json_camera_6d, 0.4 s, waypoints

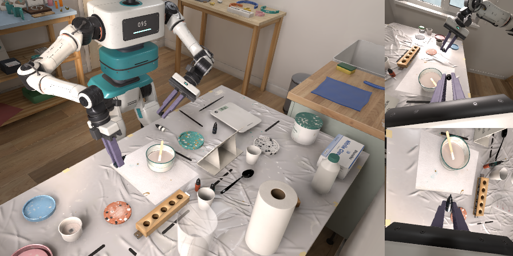R -266 120 1119, 22 85 48, 71 20 -68, 20. L -121 -58 1255, -63 76 -15, -77 -62 15, 16. Base. Camera 903, 8 -80 -60
{"right": {"position": [-0.266, 0.120, 1.119], "rotation": [0.674, -0.485, 0.557, 0.706, 0.204, -0.678], "gripper": 0.020}, "left": {"position": [-0.121, -0.058, 1.255], "rotation": [-0.021, -0.205, -0.979, -0.773, -0.618, 0.146], "gripper": 0.016}, "base": [0.000, 0.000, 0.000]}

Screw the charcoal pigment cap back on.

{"right": {"position": [-0.214, 0.053, 1.191], "rotation": [0.690, -0.580, 0.434, 0.704, 0.396, -0.590], "gripper": 0.018}, "left": {"position": [-0.121, -0.058, 1.255], "rotation": [-0.024, -0.209, -0.978, -0.770, -0.620, 0.151], "gripper": 0.014}, "base": [0.000, 0.000, 0.000]}
